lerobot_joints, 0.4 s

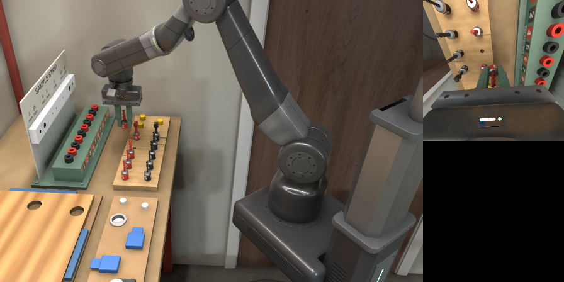R joints -33 45 74 0 61 70, 568 248 946, 0 0 -100, 60 80 0, 19. Torso joints 466. Camera -431 684 1615, 65 -51 -56, -59 -81 5
{"j1.pos": -32.7, "j2.pos": 44.9, "j3.pos": 73.7, "j4.pos": 0.0, "j5.pos": 61.3, "j6.pos": 69.6, "grip.pos": 17, "t1.pos": 465.8}

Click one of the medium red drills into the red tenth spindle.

{"j1.pos": -29.2, "j2.pos": 54.6, "j3.pos": 51.7, "j4.pos": 0.0, "j5.pos": 73.5, "j6.pos": 66.1, "grip.pos": 0, "t1.pos": 465.8}
